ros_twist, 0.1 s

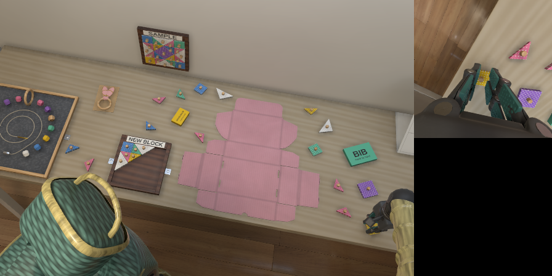R 695 -632 853, 0 0 -100, 80 60 0, 22. Base. Camera 22 -312 2251, 42 22 -88, 51 -86 3

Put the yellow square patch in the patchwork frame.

twist: {linear: {x: 0.000, y: 0.000, z: 0.000}, angular: {x: 0.00, y: 0.00, z: 0.00}}
gripper: {position: 0.022}
cmd_vel: {linear: {x: 0.000, y: 0.000}, angular: {z: 0.00}}
